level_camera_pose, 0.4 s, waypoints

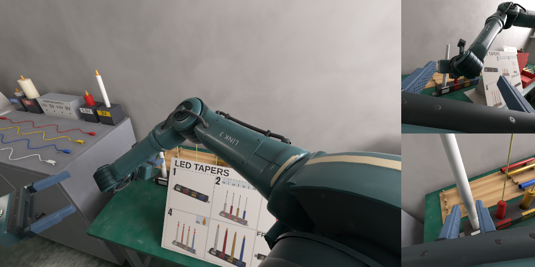R -172 453 480, 41 43 81, 89 0 -45, 28. L -336 353 259, 80 -7 59, 59 5 -80, 110. Base. Head -39 34. Camera 614, 0 56 83, 100 0 0
R457613370541543581589500455028 L416588315580493559559505420110 B500500500 E500500

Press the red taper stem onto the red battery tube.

R463593363536566566584507447028
